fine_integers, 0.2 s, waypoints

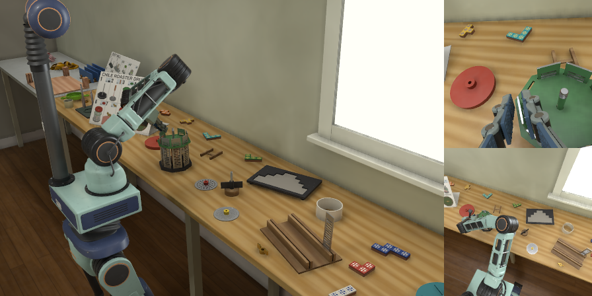R 474 399 1028, 65 29 -70, 40 -92 0, 15. Base. Camera -462 -1333 1809, 54 73 -42, 80 -60 -2
47430,39881,102849,-27010,-5651,-11301,1497,0,0,0

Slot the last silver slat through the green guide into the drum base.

47615,38250,107001,-27031,-5637,-11262,1500,-14,-62,0
